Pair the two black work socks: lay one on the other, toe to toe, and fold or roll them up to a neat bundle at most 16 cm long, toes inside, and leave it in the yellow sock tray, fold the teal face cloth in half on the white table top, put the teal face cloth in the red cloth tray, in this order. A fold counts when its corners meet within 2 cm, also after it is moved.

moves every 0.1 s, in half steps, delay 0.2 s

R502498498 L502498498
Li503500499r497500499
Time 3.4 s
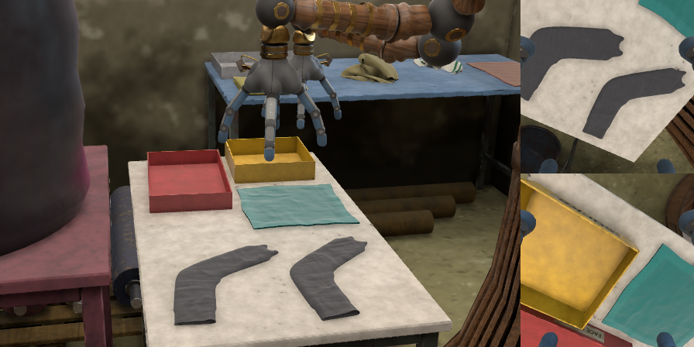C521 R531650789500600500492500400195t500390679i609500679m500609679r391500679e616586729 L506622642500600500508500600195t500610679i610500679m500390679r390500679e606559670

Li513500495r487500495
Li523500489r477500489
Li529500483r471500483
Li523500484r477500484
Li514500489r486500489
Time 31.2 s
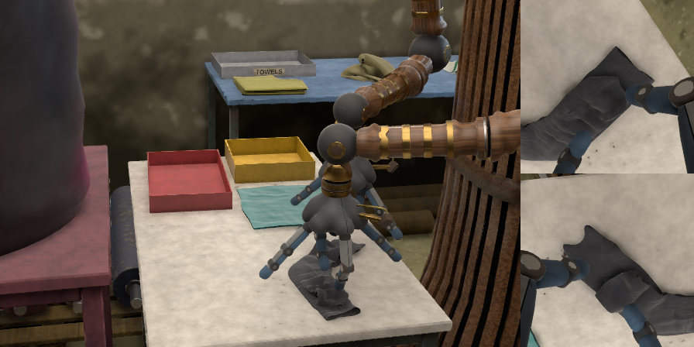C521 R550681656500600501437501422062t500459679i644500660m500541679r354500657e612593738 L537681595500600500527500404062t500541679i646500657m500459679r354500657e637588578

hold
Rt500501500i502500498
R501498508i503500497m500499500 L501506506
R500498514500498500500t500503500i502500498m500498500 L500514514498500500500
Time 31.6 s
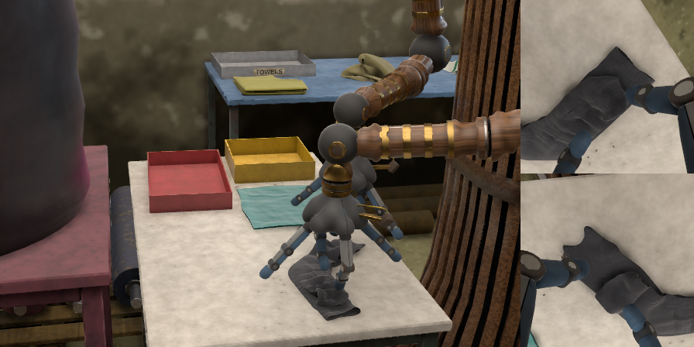C521 R550681656500600500437500422062t500459679i644500660m500541679r354500657e612593738 L537681595500600500527500404062t500541679i646500657m500459679r354500657e637588578

R500496524500496500500t500503499m500496499r501500500 L498524526496500499500
R499496532500494500500t500511496i499500500m500484494r504500503 L497534532494500499500
R498496536500492500500t500503500i503500497m500497500r500500499 L497538530e478506511
R498496538500490500500t500506498i503500497m500492497r500500501 L498534524496500499500
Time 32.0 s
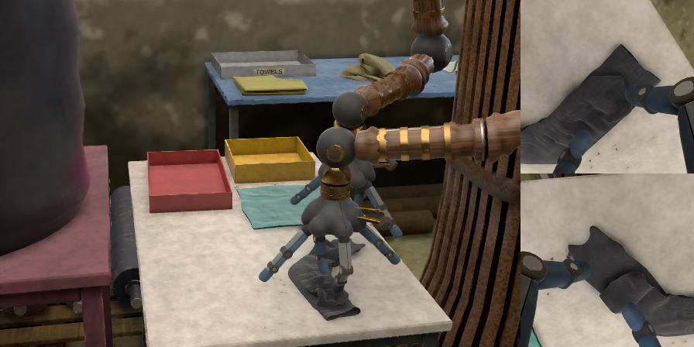C521 R550680660500600501439500421056t500463678i642500661m500538678r355500658e615592740 L536685598501600499527499404062t500541679i646500657m500459679r354500657e634589580

R498494538500490502500t500514494i502500498m500481491r504500504 L500528514
R498494540500492502500t500500501i506500495m500500501r499500499 L501522508t500497499m500502500
R500496538500492500500t500506498i503500497m500491497r504500503e513494522 L501514504t500496499i499500501m500505499r501500501
R500496538500492500500t500489505i508500493m500514507r496500497 L499508504t500486495i495500504m500519493r504500503
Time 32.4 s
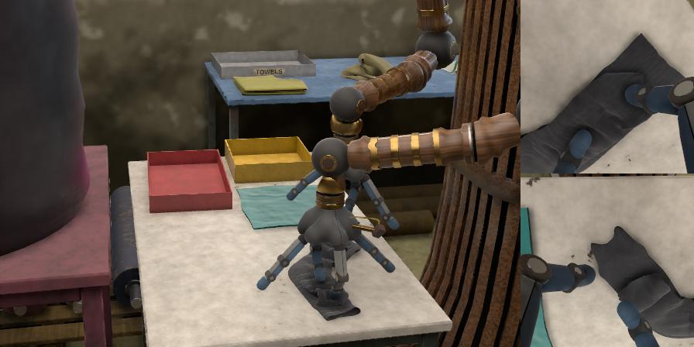C521 R549679668500600500445500417027t500475674i639500663m500522672r357500660e619590744 L536693602501600496528496404062t500541679i646500657m500459679r354500657e631590582

R498496540500492500500t500493503i505500496 L499504506t500476489i493500506m500533484r507500506
R496496538500492500500 L499502506t500471484i492500506m500539476r508500506
R498496538502490500500i502500498 L499500508t500478488i492500506m500529482r508500506
R500496538502490500500 L501498508t500488495i492500506m500514493r508500506
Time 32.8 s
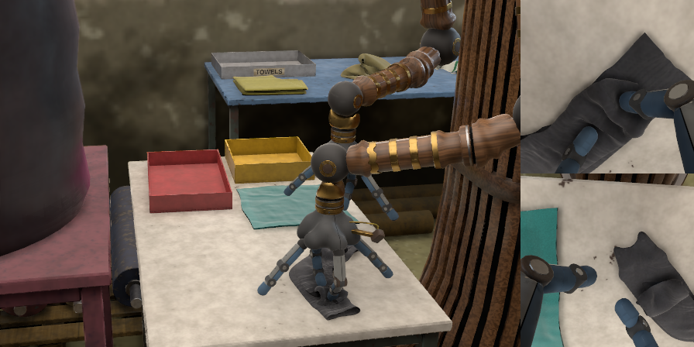C521 R548678677500600500450499413045t500467678i645500659m500532678r354500658e622589749 L535695603501600496528496404019t500522672i641500662m500483669r359500661e630591583

R500494538500492500500 L501498508i492500505m500510497r508500505
R500494538500492502500 L501498508t500488495i492500505m500512495r508500505
R498496538500492502500 L499498508t500485493i492500505m500514494r508500505
R498496538500492500500 L499498508t500486495i492500505m500509498r508500505
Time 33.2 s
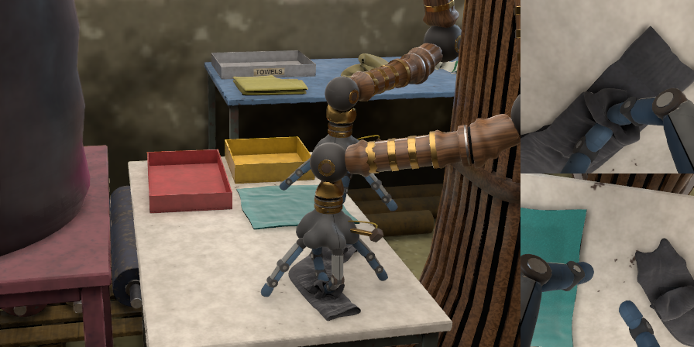C521 R548677685500600500457500410049t500465679i646500658m500534678r354500657e626587753 L535695605501600496528496404000t500515671i631500669m500495664r369500668e630591584

R498496538500492500500 L499500508t500490498i491500505m500505502r508500505
R498494538502492500500 L501500508t500492499i491500504m500502504r509500504
R500494538502490500500 L501500508t500493499i493500503m500500504r507500503
R500496538500490500500 L501500506m500499504r504500502
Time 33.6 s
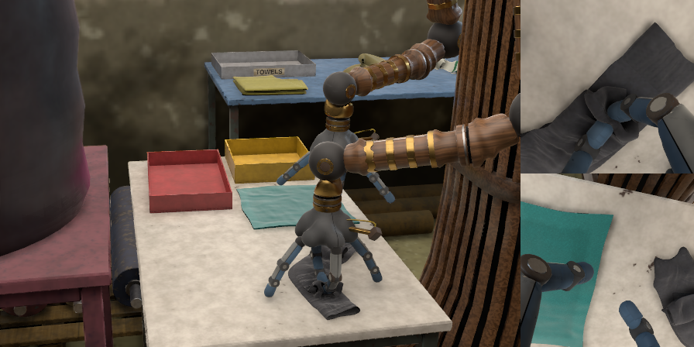C521 R547677693500600500463499407049t500465679i646500658m500534678r354500657e628585756 L534695606501600496528496404000t500514676i621500674m500495669r378500674e629591584

R498496538500492500500 L501500506t500495498i506500497m500498503r493500497
R498496538500492500500 L501502508t500497501i529500481m500492505r471500481
R498496538500492500500 L499502506t500494499i525500485m500499500r476500485
R498494536500492500500 L499502506502500500500t500488495i512500493m500509494r489500493
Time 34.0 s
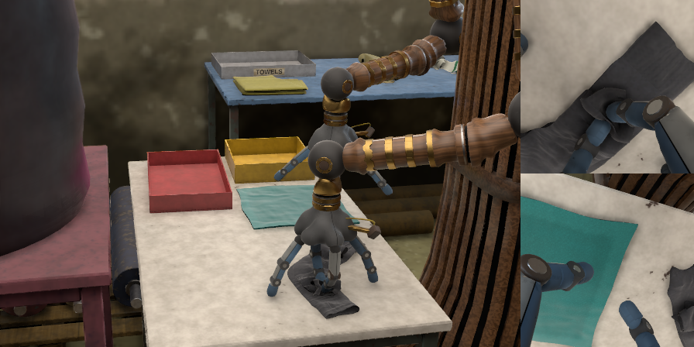C521 R546676702500600500470500405049t500465679i646500657m500534678r354500657e631583760 L534694608501600496528496404002t500512677i620500675m500491675r379500675e629591585

R498494538500492500500 L501504504504500501500t500480488i494500504m500524483r504500503
R498496538502490500500 L502502502506500503500t500473480i493500505m500535471
R498496536502490500500 L502496502i492500506r508500506
R498496536500492502500 L501490504504500501500t500474480i492500505m500536470r508500505
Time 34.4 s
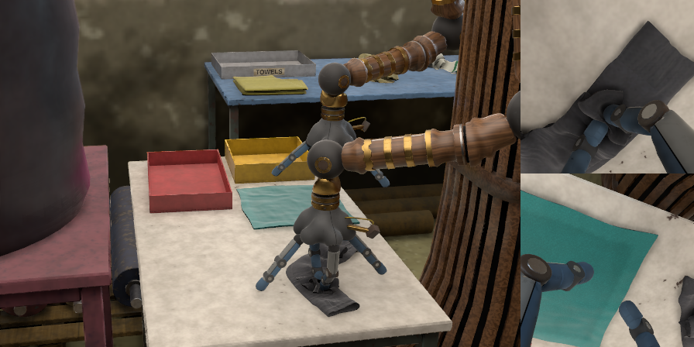C521 R546675710500600500476500403049t500465679i646500657m500534678r354500657e632581764 L534694609501600498528498404000t500508677i636500666m500488676r363500665e629591585

R500496538500492502500 L499478508i492500505r508500505
R500494538500492500500 L498466512i494500504r506500504
R498494538500492500500 L497456518i493500504r507500504
R498496538500490500500 L495452521
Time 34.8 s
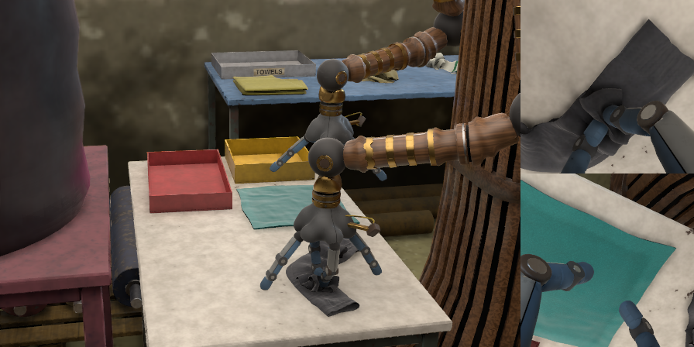C521 R545674718499600500483500401049t500465679i646500657m500534678r354500657e634579768 L533691610500600500528500404000t500507677i627500672m500488676r372500671e630591584

R498496536500492500500 L494452525i497500501r504500502
R499496530500492500500 L494456525i498500501r503500501
R500496524 L497466520i497500501r503500501
R501498516502498500500 L498478512r504500502
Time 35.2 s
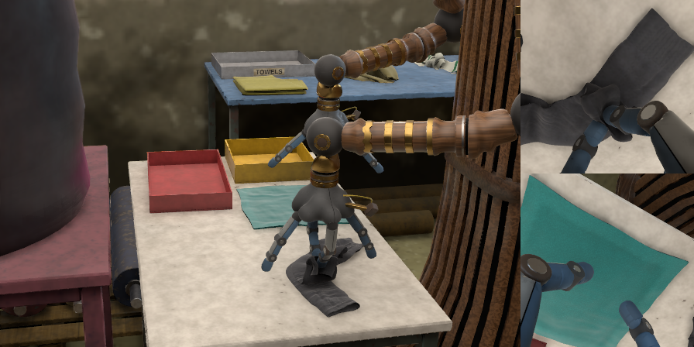C521 R544673726500600499489499401049t500465679i646500657m500534678r354500657e635577771 L532681615500600500528500404000t500507677i621500675m500488676r378500674e630591585

L499490504i497500501r504500502
R502498500 L502496500i497500501r504500502
hold
hold
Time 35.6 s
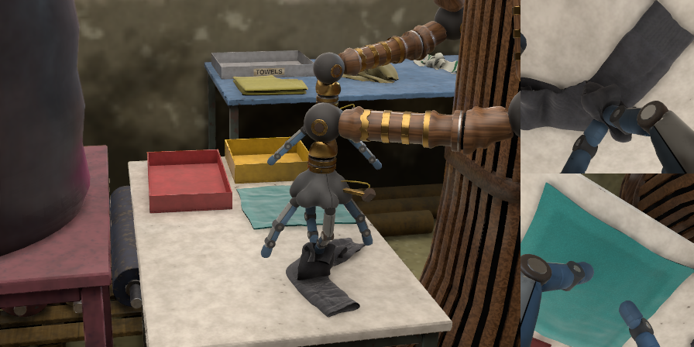C521 R544672729500600500491500400049t500465679i646500657m500534678r354500657e635577772 L531677618500600500528500404000t500507677i617500676m500488676r383500677e629591586

hold
hold
R502500498
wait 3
L505492507500504500500
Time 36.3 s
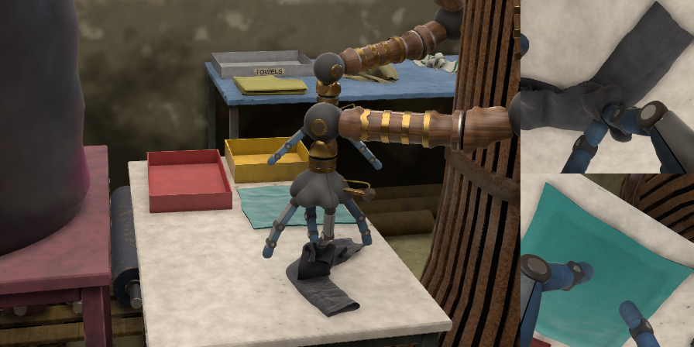C521 R544673729500600500491500400049t500465679i646500657m500534678r354500657e635577772 L531677617500600500528500404000t500507677i616500677m500488676r384500677e629591586

L507484517500510500500
L511472534500516500500
L515460547500522500500e496498487
L518452553500526500500
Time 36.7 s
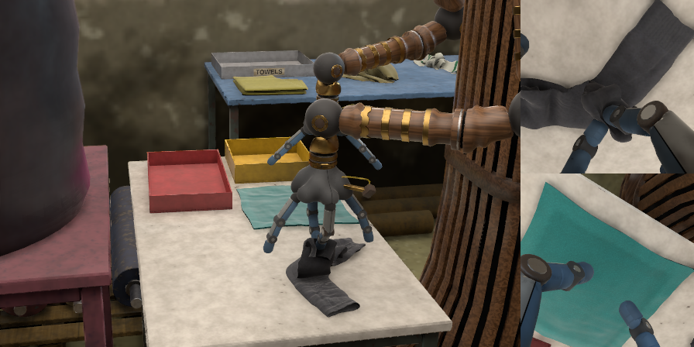C521 R544673729500600500491500400049t500465679i646500657m500534678r354500657e635577772 L533673622500600500521500402000t500507677i616500677m500488676r384500677e629591585

L519452556500526500500
L519452558500526500500
L519452558500524500500
L521452558500522498500
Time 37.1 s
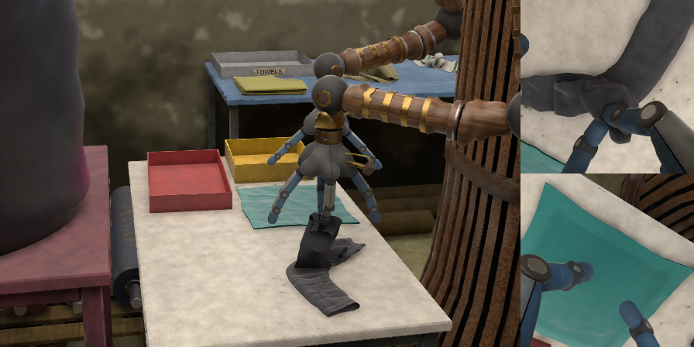C521 R544673729500600500491500400049t500465679i646500657m500534678r354500657e635577772 L537661636500600500498500400000t500507677i616500677m499488676r384500677e628591583

L521452556500520498500
L521452558502520500500
L521454558502518500500
L521460558500514498500
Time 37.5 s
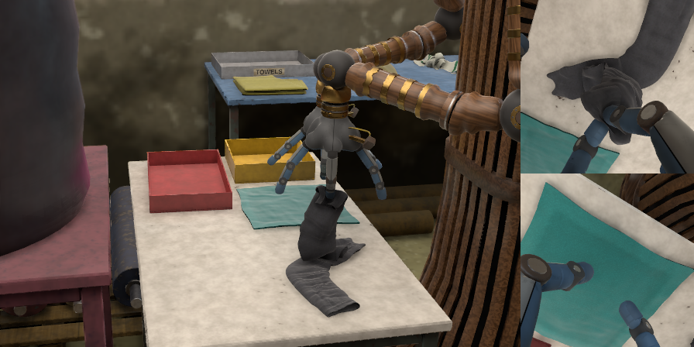C521 R544673729500600500491500400049t500465679i646500657m500534678r354500657e635577772 L541652647499600500485500401000t500507677i616500677m499488676r384500677e625592586

L519464556500510498500
L518470552500506500500
L515478547500504500500
L511486534
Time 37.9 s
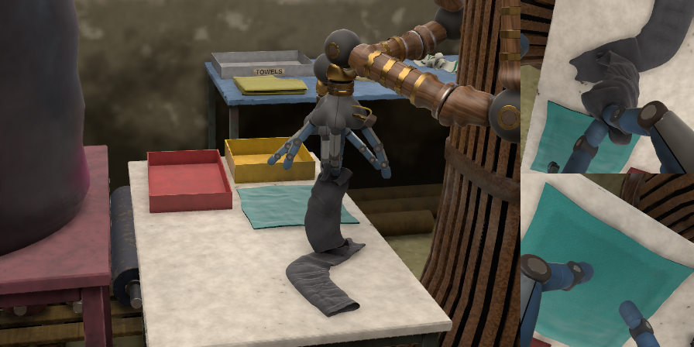C521 R544673729500600500491500400049t500465679i646500657m500534678r354500657e635577772 L545644659500600500477500403000t500507677i616500677m499488676r384500677e621593591

L507490519
L505494509
hold
hold
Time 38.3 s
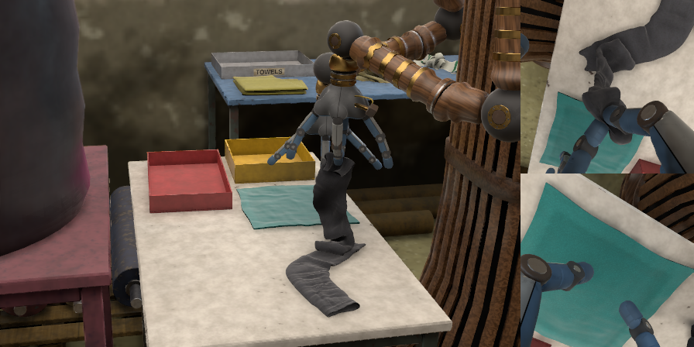C521 R544673729500600500491500400049t500465679i646500657m500534678r354500657e635577772 L546642665500600500476500403000t500507677i616500677m499488676r384500677e619594594

hold
hold
hold
R502496498 L502496498
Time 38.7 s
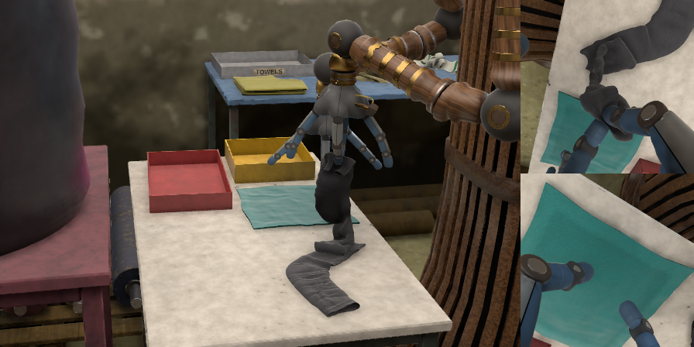C521 R544673729500600500491500400049t500465679i646500657m500534678r354500657e635577772 L546642665500600500476500403000t500507677i616500677m499488676r384500677e619594594

R502484498e499484506 L502486498e496486497
R502468498e499466504 L502470498e496468497
R500456498e500458502 L502456498e498458500
R502448498e502458502 L502448498e498458502
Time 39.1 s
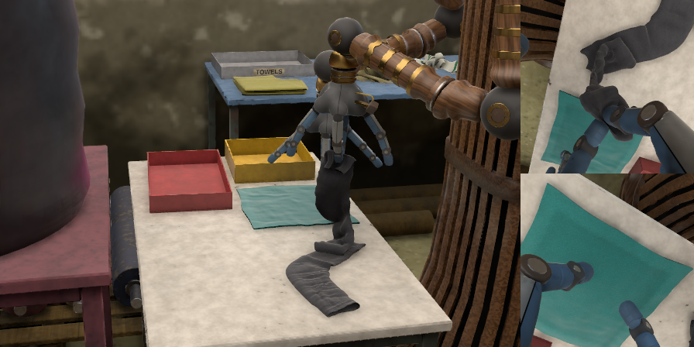C521 R544668729500600500491500400049t500465679i646500657m500534678r354500657e635573773 L546637665500600500476500403000t500507677i616500677m499488676r384500677e619591594

R502450498500498500500e502458502 L502450498e498460502
R502458498e502460500 L502458498e500460502
R502462498e500460500 L502462498e500460500
R502460498e500460500 L502460498e500460500
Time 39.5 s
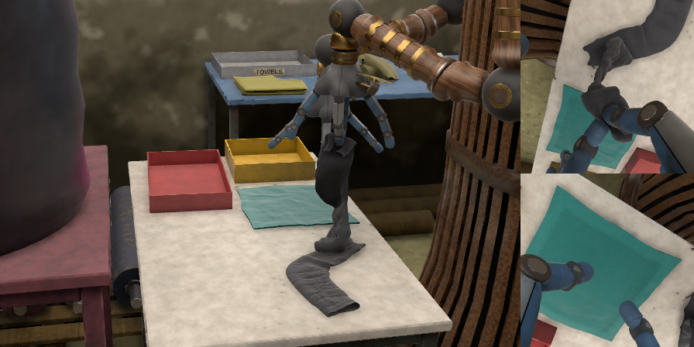C521 R544657729500600500492500400049t500465679i646500657m500534678r354500657e635564773 L546626665500600500476500403000t500507677i616500677m499488676r384500677e619582594

R502464498e500460500 L502464498e500460500
R502478498e498466498 L502478498e500464498
hold
hold
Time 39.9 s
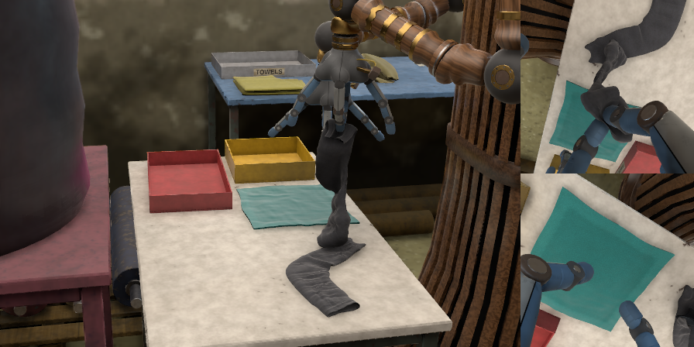C521 R544651729500600500492500400049t500465679i646500657m500534678r354500657e635556773 L546620665500600500476500403000t500507677i616500677m499488676r384500677e619573594

hold
hold
hold
hold
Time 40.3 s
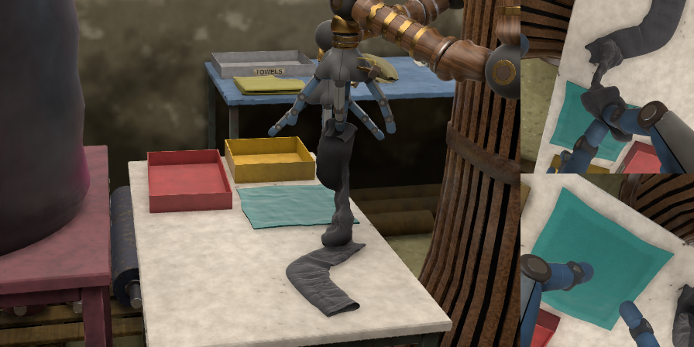C521 R544652729500600500492500400049t500465679i646500657m500534678r354500657e635555773 L546621665500600500476500403000t500507677i616500677m499488676r384500677e619573594

hold
hold
hold
hold
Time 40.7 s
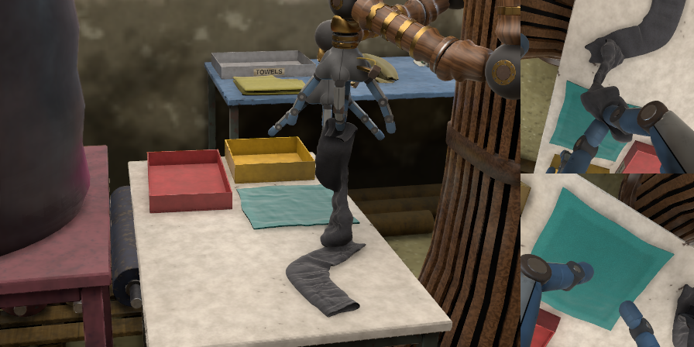C521 R544651729500600500492500400049t500465679i646500657m500534678r354500657e635555773 L546620665500600500476500403000t500507677i616500677m499488676r384500677e619573594

hold
hold
hold
hold
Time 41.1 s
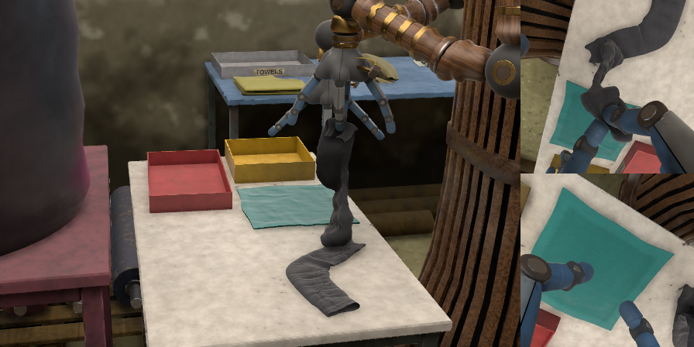C521 R544651729500600500492500400049t500465679i646500657m500534678r354500657e635555773 L546620665500600500476500403000t500507677i616500677m499488676r384500677e619573594

hold
R502500498500496500500 L504494501
R504502501500490500500 L506488503
R508508501500482500500 L507480505
R510512500500476500500 L511474510
R512512502500472500500 L514474514
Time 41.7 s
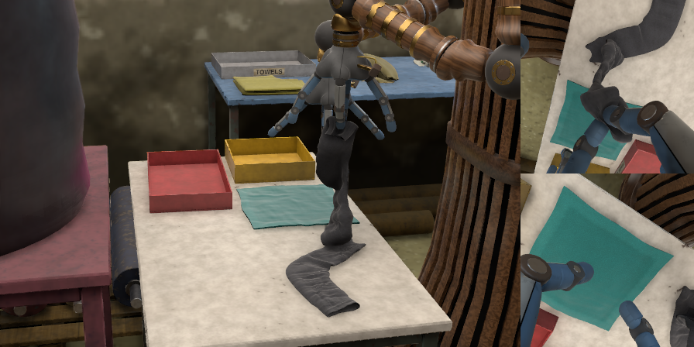C521 R545652729500600500498500400049t500465679i646500657m500534678r354500657e634555775 L546619666500600500476500403000t500507677i616500677m499488676r384500677e618573594

R512512502500468502500 L518476517
R512514502500466502500 L521484520
R512514500500468500500 L524492524
R512512500500470500500 L524496524
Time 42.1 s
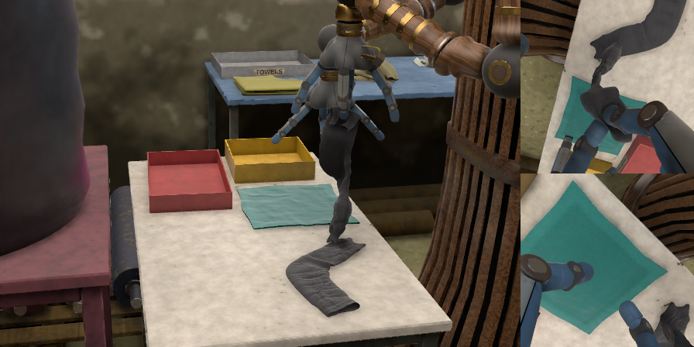C521 R547655730500600500521500402049t500465679i646500657m500534678r354500657e632553781 L549613669500600500476500403000t500507677i616500677m499488676r384500677e618573596

R510512500500474500500 L521498522
R508508499500480500500 L516500517
R506504499500488500500 L511500510
L508498503
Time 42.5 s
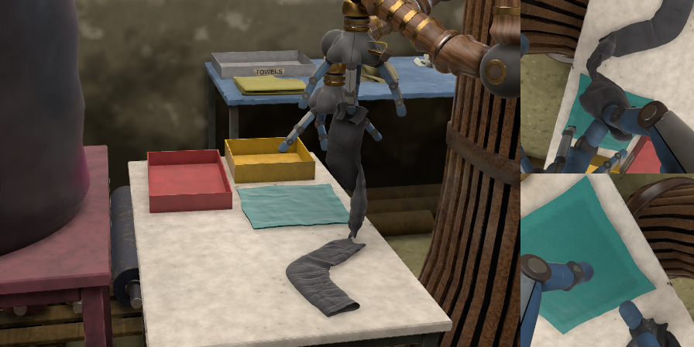C521 R549659730500600500543500410049t500465679i646500657m500534678r354500657e628551786 L554613675500600500476500403000t500507677i616500677m499488676r384500677e617573598

hold
R502498498500500500500
hold
hold
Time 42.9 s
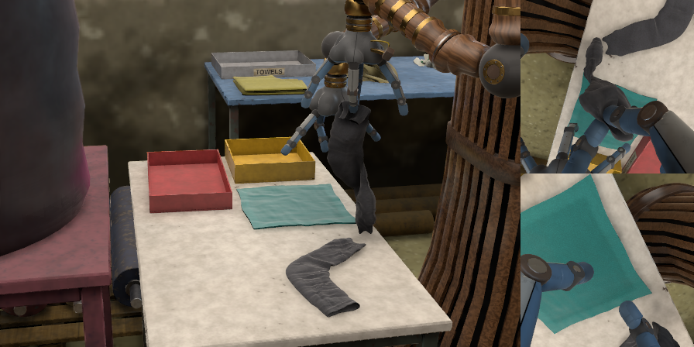C521 R549659730500600500545500411049t500465679i646500657m500534678r354500657e628551786 L555613676500600500476500403000t500507677i616500677m499488676r384500677e617573598

L502500498
L503500496
hold
hold
